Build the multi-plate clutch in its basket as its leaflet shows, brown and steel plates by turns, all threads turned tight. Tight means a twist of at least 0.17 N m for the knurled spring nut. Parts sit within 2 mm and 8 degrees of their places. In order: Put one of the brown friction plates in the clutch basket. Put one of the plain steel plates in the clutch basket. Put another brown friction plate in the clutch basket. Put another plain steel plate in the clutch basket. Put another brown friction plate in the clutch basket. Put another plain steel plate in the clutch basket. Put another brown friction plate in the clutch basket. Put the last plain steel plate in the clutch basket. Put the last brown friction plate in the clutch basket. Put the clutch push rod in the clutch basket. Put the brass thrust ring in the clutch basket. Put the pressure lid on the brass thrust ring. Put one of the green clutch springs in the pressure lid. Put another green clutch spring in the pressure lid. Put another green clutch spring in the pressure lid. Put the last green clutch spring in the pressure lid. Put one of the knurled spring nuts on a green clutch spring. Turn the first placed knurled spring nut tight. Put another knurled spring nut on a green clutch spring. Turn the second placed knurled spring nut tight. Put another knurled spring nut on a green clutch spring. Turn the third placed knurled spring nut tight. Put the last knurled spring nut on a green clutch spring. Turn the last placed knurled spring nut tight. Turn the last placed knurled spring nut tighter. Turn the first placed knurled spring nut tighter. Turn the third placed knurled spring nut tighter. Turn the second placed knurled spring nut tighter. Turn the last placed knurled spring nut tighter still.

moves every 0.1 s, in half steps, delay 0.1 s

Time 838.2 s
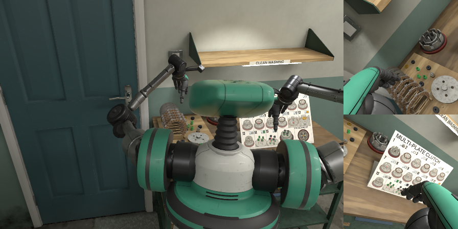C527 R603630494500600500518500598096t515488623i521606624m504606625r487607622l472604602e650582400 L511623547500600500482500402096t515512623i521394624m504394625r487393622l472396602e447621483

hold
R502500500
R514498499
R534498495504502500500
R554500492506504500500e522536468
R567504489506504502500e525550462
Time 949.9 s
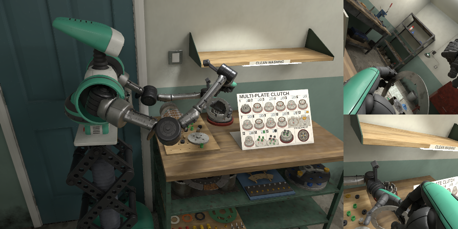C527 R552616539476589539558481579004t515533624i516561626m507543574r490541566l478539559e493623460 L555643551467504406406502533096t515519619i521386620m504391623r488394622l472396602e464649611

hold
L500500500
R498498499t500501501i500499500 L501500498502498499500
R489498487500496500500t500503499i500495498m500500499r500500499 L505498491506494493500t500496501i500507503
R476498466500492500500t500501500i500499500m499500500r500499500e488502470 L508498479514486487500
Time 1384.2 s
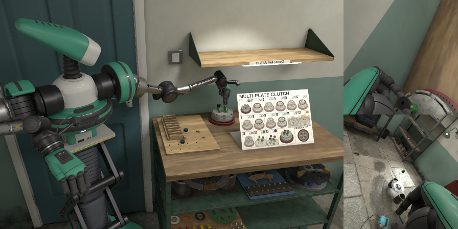C527 R433630388511599492579486440004t515532625i516561626m507543574r490540566l479539559e323595406 L584670635501600499452500412010t515470624i515436625m507455563r490457556l478458551e492633584

L499508502
L500510500t501487497i502513496
L500510500
L500510500
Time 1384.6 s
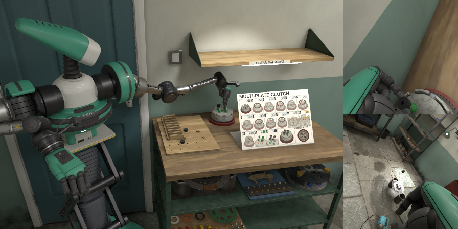C527 R433630388511599492579486440004t515532625i516561626m507543574r490540566l479539559e323595406 L584672635501600500451501413010t515470624i515436625m507455563r490457556l478458551e491633584

L500508500
L500506500
L500502500
hold
hold
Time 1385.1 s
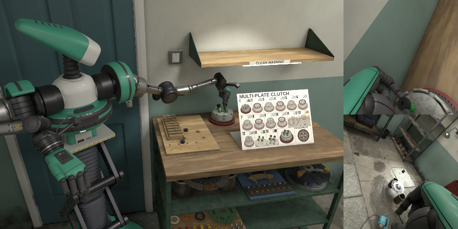C527 R432630388511599492579486440004t515532625i516561626m507543574r490540566l479539559e323595406 L584673635501600500451501413010t514470624i515436625m507455563r490457556l478458551e491633584

L500502500499536502500
L500502500499572502500
L499502502500588500500
L499502502500588500500
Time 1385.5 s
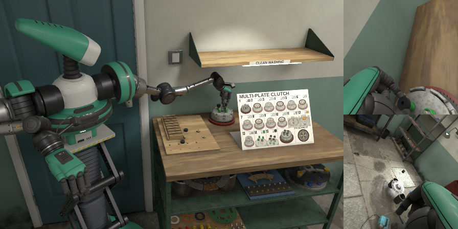C527 R433630388511599492579486440004t515532625i516561626m507543574r490540566l479539559e323595406 L584673635500600500426500433010t514470624i515436625m507455563r490457556l478458551e489636586

L501502503500590500500
L502502501498584499500
L500502500499554497500
hold
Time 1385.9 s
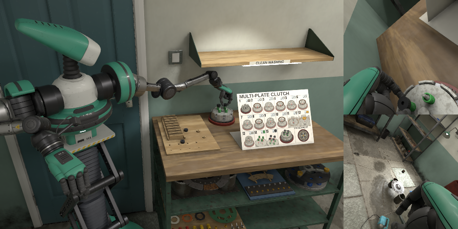C527 R432630388511599492579486440004t515532625i516561626m507543574r490540566l479539559e323595406 L584673635500600500401500487010t515470624i515436625m507455563r490457556l478458551e489630589

hold
hold
L502500501501500503500t501493498i501506498
L502496501t500501500i500501500
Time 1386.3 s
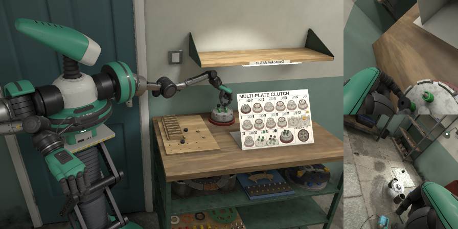C527 R432630388511599492579486440004t515532625i516561626m507543574r490540566l479539559e323595406 L584673635501600500400501490010t515470624i515436625m507455563r490457556l478458551e489628590

L502490501501496503500i500499500
L500484500498488503500t500501500i500498500
L495476501498472508500t500501500i500498500
L488476500495458513500t500502500i500497500
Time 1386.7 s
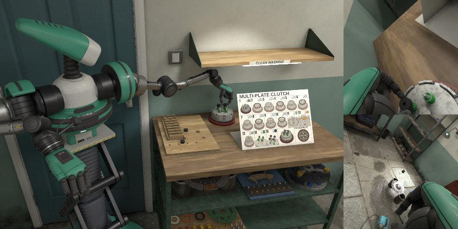C527 R433630388511599492579486440004t515532625i516561626m507543574r490540566l479539559e323595406 L584671635498600499401498484013t515472624i515434625m507455563r490457556l478458551e490627590

L478482498492450516500t500509500i500491500m500501504r500502504l500502502
L472486497494448517500i500493500m500502507r500501503l501503503
L467490497494446517500i500495500m499502507r500502506l500501504
L469494498492450516500m499500506r500500504l500500503e495498504
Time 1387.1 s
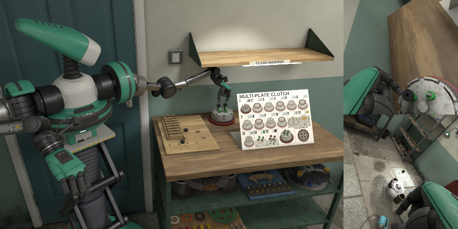C527 R433630388511599492579486440004t515532625i516561626m507543574r490540566l479539559e323595406 L579668635488599492414486451024t515480624i515426625m507456568r490458559l479461553e489629590

L479496499496468511500m500500505r500500504l500500502
Li500499500r500500502l500500502
Lm500500502r500500502
Lr500500502l501500502
